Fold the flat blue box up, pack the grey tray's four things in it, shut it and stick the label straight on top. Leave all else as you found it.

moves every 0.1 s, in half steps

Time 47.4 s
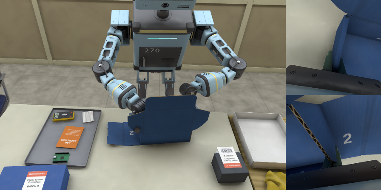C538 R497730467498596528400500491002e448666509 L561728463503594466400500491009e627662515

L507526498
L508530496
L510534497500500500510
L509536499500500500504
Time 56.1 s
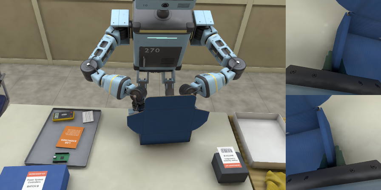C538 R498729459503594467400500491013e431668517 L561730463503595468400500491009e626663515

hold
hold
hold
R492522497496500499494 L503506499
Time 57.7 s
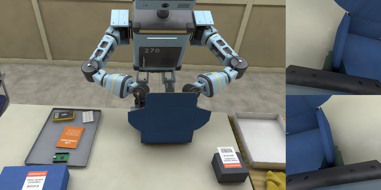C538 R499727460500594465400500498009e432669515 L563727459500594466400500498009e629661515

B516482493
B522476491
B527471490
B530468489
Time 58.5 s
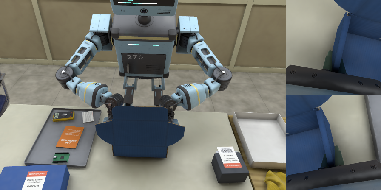C538 R465727439499594466400500504009e403669500 L529728435499594466400500504009e600661488

B516482494
B510489496
hold
hold
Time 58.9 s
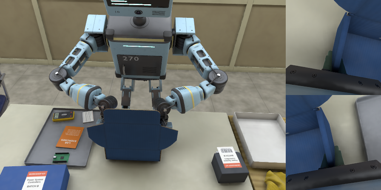C538 R460727436498594466400500505009e396669497 L523728432498594466400500505009e592661482

hold
hold
hold
hold
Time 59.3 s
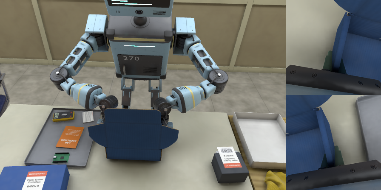C538 R460727436498594465400500505009e397669497 L523728432498594466400500505009e593661483

hold
R499504502 L500504500
R497508501 L500508500
R497510501 L502508501
R498506499500502500525 L502506501498502499525
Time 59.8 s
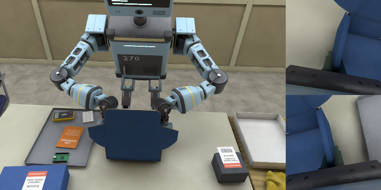C538 R460729437498594465400500506009e397669497 L523729432498594466400500505009e593662483

R498504499
hold
L500504500
R501496503 L499496502
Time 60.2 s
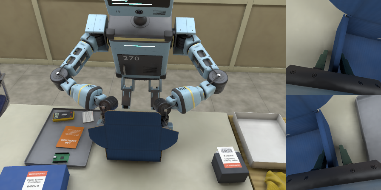C538 R460729436498594466400500507034e397670497 L523729432498594466400500506034e593662483

R500456511 L501456509
R500410517 L503410516
R498386523e479448492 L505388521500502500500e522444498
R488396526503500499540e476448495 L509392521503508499506e523442500
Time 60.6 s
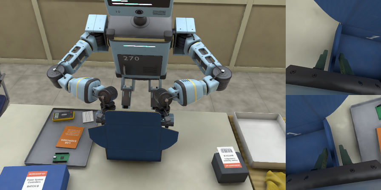C538 R460713440498594465400500507034e394663496 L524713435498594466400500507034e596655483

R448428526509500499540 L526404510506524500500e537448509
R411464527513500500540 L545422499511538500500e548456520
R390486526515502499540 L553434494513548499500
R387498524518502498540 L556442493513552499500
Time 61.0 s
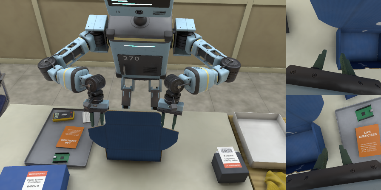C538 R443702445498596473400500507034e381656504 L532695436491596473405499532040e606645486

R387516522520502499540 L558448492513552499500
R391526519522504499540 L557448491513552500500
R393540518524504498540e463494544 L558446492513552499500
R399552514524504498538 L560446492513552499500
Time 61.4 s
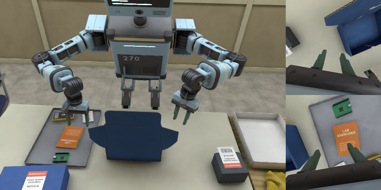C538 R419707450500599489400501510087e370655515 L545683434483598488424495565040e612640490

R424574510520504499500 L558446492511552498500
R450588509515502499500 L556452493511548498500
R475560506508500501500 L534470493507530498500
R491520501 L511490498
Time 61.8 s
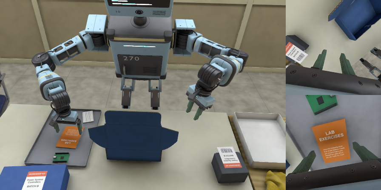C538 R407722452501600500401500511110e369659519 L556673432482598501448490585040e612636491

hold
L500500500500500500500
hold
L500502500
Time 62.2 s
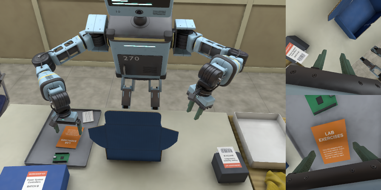C538 R407722452500600500401500511110e369659519 L556673432482598501449490585040e612636490

hold
hold
hold
R502500501 L502500501
hold
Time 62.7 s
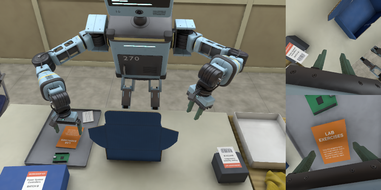C538 R407722452500600500401500511110e369659519 L556673433483598501449490585040e613636491

hold
hold
R502520501500502500500
R503540499
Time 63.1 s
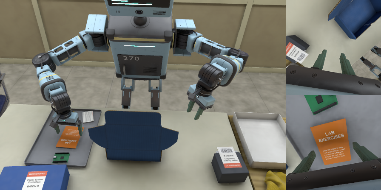C538 R408725452500600500401500512110e369660518 L556673433483598501449490585040e613636491

R502542501
R500532500
R500518500
hold
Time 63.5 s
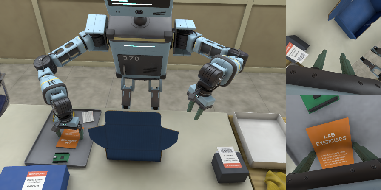C538 R408731452500600500401500512110e370663518 L556673433483598501449490585040e613636491

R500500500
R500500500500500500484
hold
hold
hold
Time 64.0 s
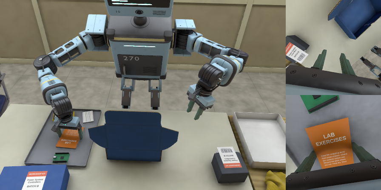C538 R408731452500600500401500512102e370663518 L556673433483598501449490585040e613636491

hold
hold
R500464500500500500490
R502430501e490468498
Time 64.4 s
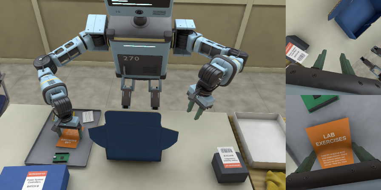C538 R408728452500600500401500512102e370662518 L556673433483598501449490585040e613636491

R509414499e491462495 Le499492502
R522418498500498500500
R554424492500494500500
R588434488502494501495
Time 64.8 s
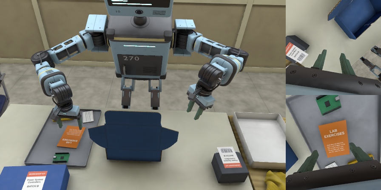C538 R413710452500600499401500510092e370655515 L556673433483598501449490585040e613635491

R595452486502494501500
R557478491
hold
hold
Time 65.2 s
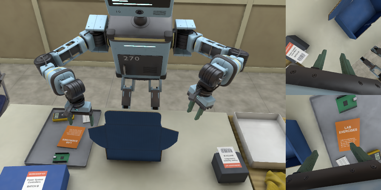C538 R426704449499600500400499508094e376655508 L556673433482598501449490585040e613636491

R466536505500504500516
R436570511500508500500
R420586513500510500500
R425578513498508499500
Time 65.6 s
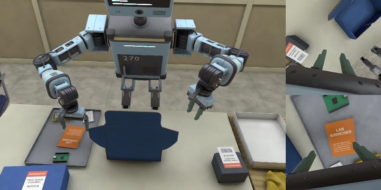C538 R415716451500600500401500512110e372659514 L556673433483598501449490585040e613636491

R454550509
R484516503500502500500
hold
hold
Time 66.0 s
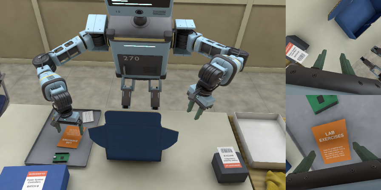C538 R409722452500600500401500515110e369660518 L556673433482598501449490585040e613635491

R502516501
R501532498
R501534498
R501528498
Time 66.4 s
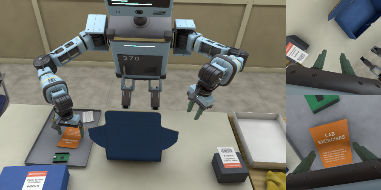C538 R409727452500600500401500514110e370662518 L556673433483598501449490585040e613636491

R499524502
R500520500
R500512500
hold
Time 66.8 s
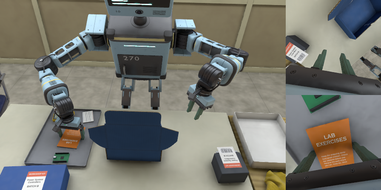C538 R409731452500600500401500515110e371664518 L556673433483598501449490585040e613635491

R500504500500500500484
hold
hold
hold
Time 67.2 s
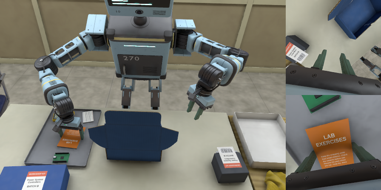C538 R409731452500600500401500515102e371664518 L556673433483598501449490585040e613636491

hold
hold
R500470500e494482500
R502436501e490468498
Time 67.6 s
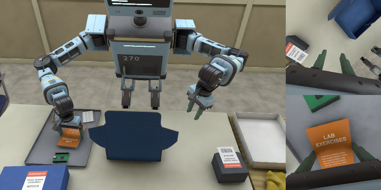C538 R409727452500600500401500515102e371663518 L556673433483598501449490585040e613636491

R507414498500498500500
R520418499501496498490
R552422491501494498500
R584430486500492500500
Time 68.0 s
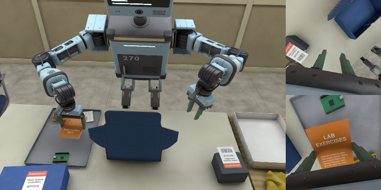C538 R415711451501600500401501512102e371657515 L556673433483598501449490585040e613635491

R607444482500492500500
R615460483502492501500e563490432
R619480484e571494434
R621496485500496500500
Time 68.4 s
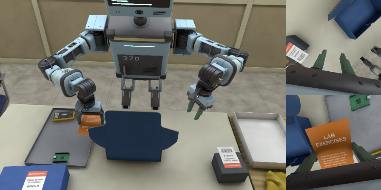C538 R442702447500600501400500507102e384655501 L556673433483598501449490585040e613636491

R623504484
R625506484
R624506486
R622508487e600500460
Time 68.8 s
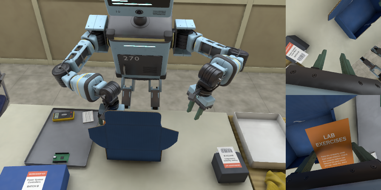C538 R469704444500600501400500506102e404657489 L556673433483598501449490585040e613635491

R623508485e604494466
R623506485
R624506486
R616506487498498499500
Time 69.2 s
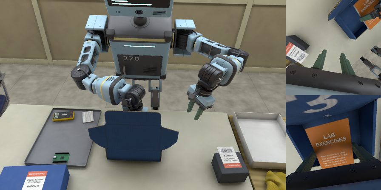C538 R496705440500600500400500506102e429656483 L556673433483598501449490585040e613636491

R571504492
R522500498
hold
hold
